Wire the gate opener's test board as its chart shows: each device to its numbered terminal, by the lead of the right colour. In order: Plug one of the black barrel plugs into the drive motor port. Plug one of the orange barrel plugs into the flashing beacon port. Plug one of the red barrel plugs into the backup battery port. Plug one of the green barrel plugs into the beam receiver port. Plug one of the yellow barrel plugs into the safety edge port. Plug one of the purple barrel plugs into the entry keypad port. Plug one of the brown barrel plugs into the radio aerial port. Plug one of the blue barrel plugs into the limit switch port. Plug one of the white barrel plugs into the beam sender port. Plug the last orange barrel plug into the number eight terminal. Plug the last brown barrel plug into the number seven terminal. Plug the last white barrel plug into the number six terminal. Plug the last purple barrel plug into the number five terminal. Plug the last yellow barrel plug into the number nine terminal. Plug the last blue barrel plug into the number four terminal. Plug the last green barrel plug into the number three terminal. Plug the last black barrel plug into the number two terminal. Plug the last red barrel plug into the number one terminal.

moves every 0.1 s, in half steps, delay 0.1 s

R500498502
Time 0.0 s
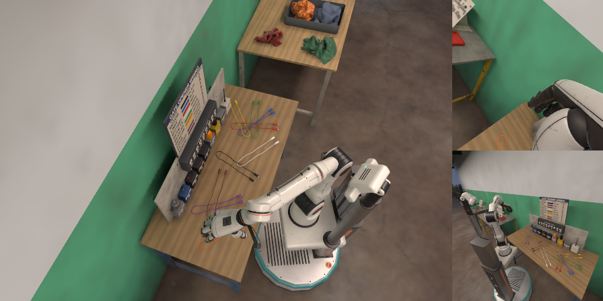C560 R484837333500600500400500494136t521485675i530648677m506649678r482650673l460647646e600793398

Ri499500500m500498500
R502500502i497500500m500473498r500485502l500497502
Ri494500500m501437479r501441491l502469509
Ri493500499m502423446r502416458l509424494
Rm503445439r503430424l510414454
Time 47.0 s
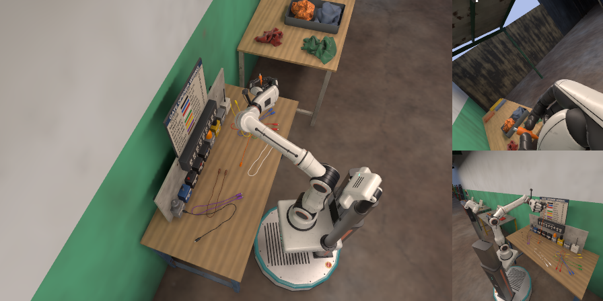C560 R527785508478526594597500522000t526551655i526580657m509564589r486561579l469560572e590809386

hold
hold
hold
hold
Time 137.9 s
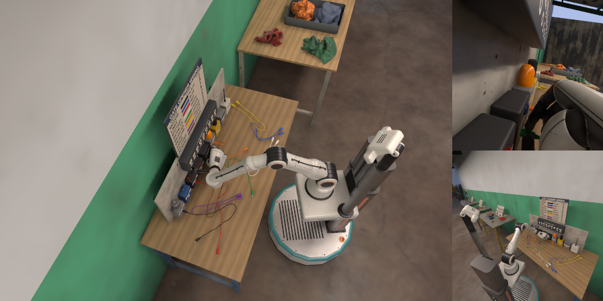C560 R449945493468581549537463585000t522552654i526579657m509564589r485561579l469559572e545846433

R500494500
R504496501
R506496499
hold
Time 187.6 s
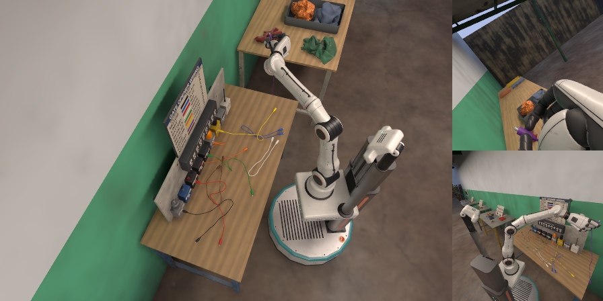C560 R544806600455535582587498549000t525551655i526579656m509564589r485561579l468560572e604812452

R428514390504472489500
R426510393508468489500i502489494
R424508393510464490500
R424508393510464492500
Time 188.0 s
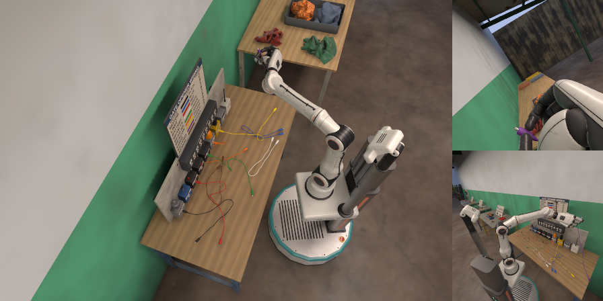C560 R527809576442535573574487565000t525551655i526579656m509564589r485561579l468560572e614809437

R422512392512464492500
R421522396512462490500
R428548410509462487500
R436576424506466483500
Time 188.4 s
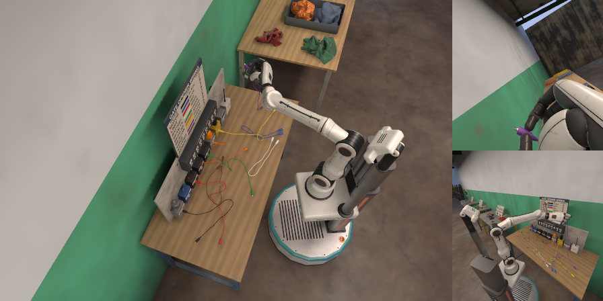C560 R509813552427534559554475580000t525551655i526579656m509564589r485561579l468560572e624810429

R445598440500470482500
R452614454496474481500
R465622471494480478500
R473630482492486478500
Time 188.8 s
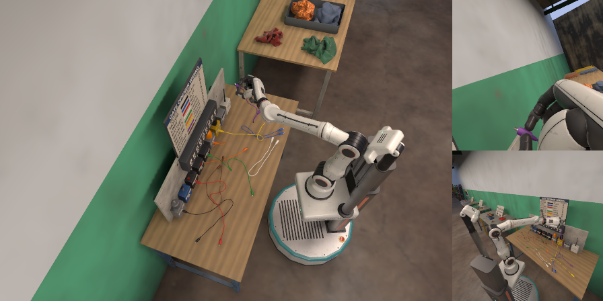C560 R498836540423545545533469589000t525551655i526579656m509564589r485561579l468560572e627810428

R482630498488492479500
R492632511486496479500t501510496i502491495
R500626520488500479500t501511496i502490495
R504626523488504479500t501511495i502489494
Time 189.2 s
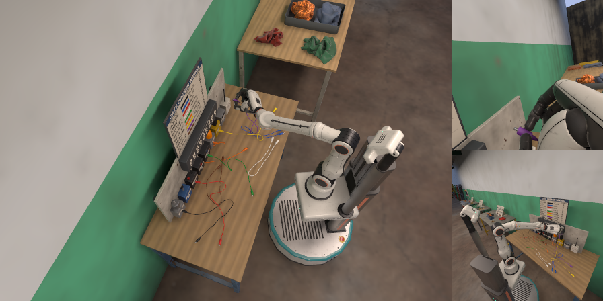C560 R495866540429560537524472593000t526551655i527579656m509564589r485561579l468560572e620809432

R503628525486506479500
R503630527486504479500
R503624527487504481500t501510495i501490494
R505622527487506481500t501511495i502489494
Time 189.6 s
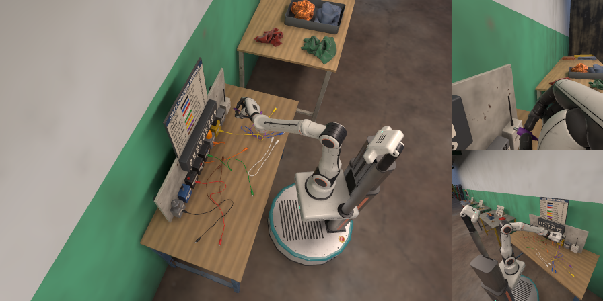C560 R495895545440574532523478595000t525551655i527579656m509564589r485561579l468560572e607810441

R504626529487506481500i502489494
R500624531489504484500
R494620531491504486500
R481612533492504488500
